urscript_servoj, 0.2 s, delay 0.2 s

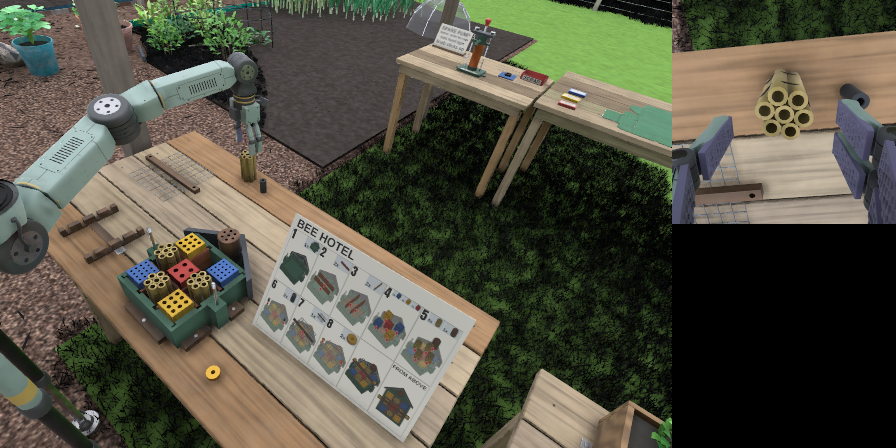R joints -28 106 93 43 77 99 -10, 900 71 142, 0 0 -100, -9 -100 0, 76. Torso joints 608. Base. Camera 207 -785 821, 61 41 -68, 63 -77 10
servoj([-0.4894, 1.8423, 1.6229, 0.7515, 1.3511, 1.7333, -0.1803])
rq_move(93)
set_torso([0.608])
set_base([0.000, 0.000, 0.0000])

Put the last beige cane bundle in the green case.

servoj([-0.5297, 1.8096, 1.6444, 0.8387, 1.3513, 1.6697, -0.5439])
set_base([0.000, 0.000, -0.0001])
